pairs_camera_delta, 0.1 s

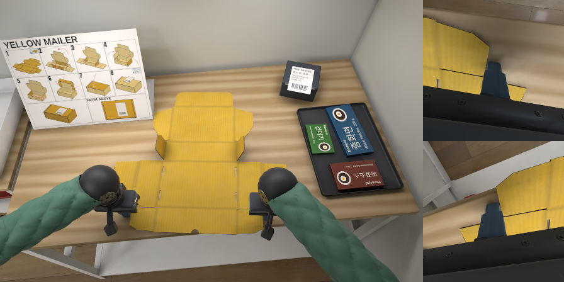R 157 211 827, 5 52 85, -100 -1 6, 0. L -247 208 849, 4 53 85, -100 -1 6, 0. Base. Camera 832, -4 -53 -85

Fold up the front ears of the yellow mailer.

R: position x=-10 y=+1 z=+2 rotation rx=-0.1 ry=-0.2 rz=+0.1 | L: position x=+10 y=+1 z=+2 | base forward=+0 left=+0 turn_left=+0.0
